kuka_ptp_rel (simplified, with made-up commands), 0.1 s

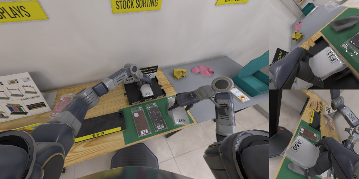R joints 75 39 -59 108 82 -115 -68, 339 -261 152, 0 0 -100, 0 100 0, 59, tips 15 -3 124, 15 97 126, 6 45 63, -11 43 56, -22 41 51. L joints 1 62 -64 48 75 -59 -40, 574 -90 68, 0 1 -100, -27 96 1, 61, tips 14 6 125, 16 -95 126, 6 -45 63, -10 -43 55, -22 -42 51. Torso joints 603. Base. Head 0 53. Camera 108 -2 656, 60 0 -80, 0 -100 0

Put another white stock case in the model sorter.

R: PTP_REL {A1 0.03, A2 0.00, A3 0.00, A4 -0.03, A5 0.00, A6 -0.01, A7 -0.05}
R: GRIP(44.0)
L: PTP_REL {A1 -0.67, A2 -0.69, A3 0.38, A4 -1.72, A5 0.21, A6 0.95, A7 -1.57}
L: GRIP(45.7)
